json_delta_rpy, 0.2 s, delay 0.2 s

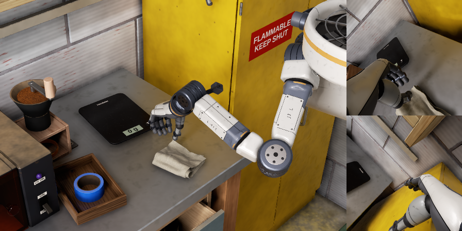R 462 80 357, 0 0 -100, 100 0 0, 96, tips 15 -12 123, 21 106 124, 4 106 125, -13 107 122, -28 104 102. L 358 338 64, 0 0 -100, -93 37 0, 20, tips 15 -29 124, 21 -64 125, 4 -64 125, -12 -65 121, -28 -66 109. Camera -358 1417 1081, 44 -67 -59, -83 -56 1

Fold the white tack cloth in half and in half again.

{"left": {"position": {"x": -4.7, "y": 4.9, "z": 0.8}, "rotation": {"roll": 0.0, "pitch": 0.0, "yaw": 2.2}, "grip": 0.58, "thumb": {"thumb_x": 0.0, "thumb_y": 17.6, "thumb_z": 0.0}, "index": {"index_x": 0.0, "index_y": -17.7, "index_z": 0.0}, "middle": {"middle_x": 0.0, "middle_y": -14.7, "middle_z": 0.0}, "ring": {"ring_x": 0.0, "ring_y": -15.7, "ring_z": 0.5}, "little": {"little_x": -0.1, "little_y": -15.8, "little_z": 0.6}}}
